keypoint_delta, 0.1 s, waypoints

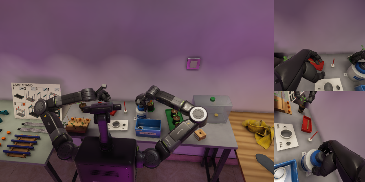R -13 956 963, 0 100 1, -61 -1 79, 64, tips 15 7 124, 21 86 126, 4 86 126, -12 86 122, -28 88 109. L -233 866 948, 48 87 11, 24 -1 -97, 33, tips 15 -23 124, 24 -71 125, 6 -70 125, -10 -40 66, -21 -39 59. Base. Camera 1089, -3 64 77, 100 5 0

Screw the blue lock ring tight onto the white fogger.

R501501500496499502503500497t500504500i500497500m500496500r500497500l500498500 L500500500499500504501500495t500500500i500499500m500500500r500499499l499500500 B500501500
